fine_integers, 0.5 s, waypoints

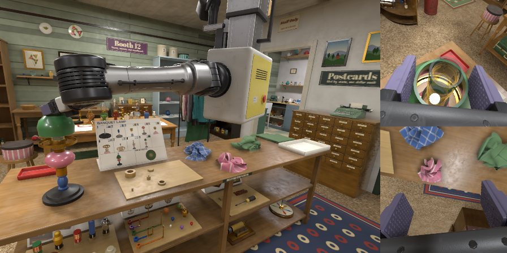R 351 -435 587, 0 0 -100, 0 -100 0, 94. L 558 516 390, 87 34 -35, 36 -93 0, 71. Base. Camera -319 811 524, 56 -80 -23, -81 -58 6
35095,-43451,58680,31404,17,6,9400,55766,51634,39001,-23781,-4444,-16539,7062,0,0,0

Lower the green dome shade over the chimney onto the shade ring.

35079,-43424,58678,31408,15,10,9400,55730,51599,37032,-23794,-4438,-16511,6097,4,6,-1
